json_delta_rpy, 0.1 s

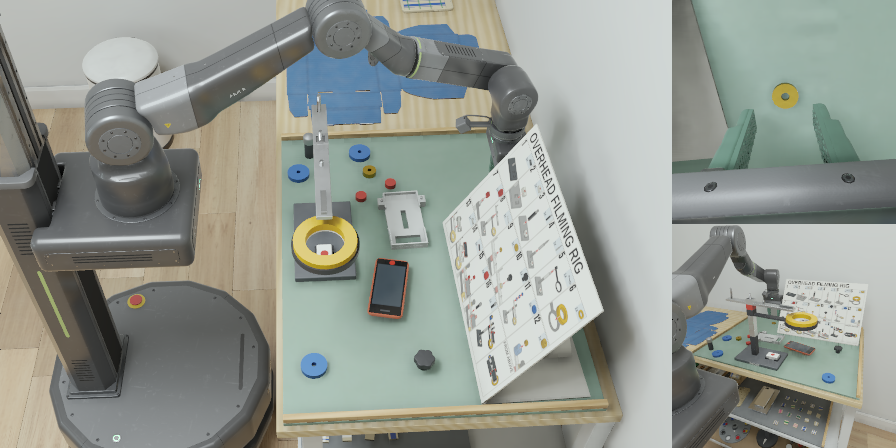R 790 59 67, 0 0 -100, -1 100 0, 48. Base. Camera 411 -1125 1285, 2 66 -75, 100 -4 -1

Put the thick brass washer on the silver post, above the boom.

{"arm": {"position": {"x": -0.3, "y": 0.3, "z": -5.9}}}
